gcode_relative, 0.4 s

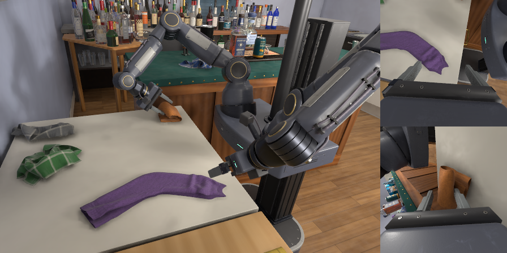R 364 -263 837, -77 -6 -63, 63 4 -78, 52. L 356 256 888, 7 -67 -74, -99 -10 0, 110. Base. Camera 685 681 1301, -37 -79 -49, -91 40 4

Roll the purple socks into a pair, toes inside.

T1 G91 G1 X13.1 Y5.8 Z24.1 A0.4 B-8.3 C-1.9 S55.4
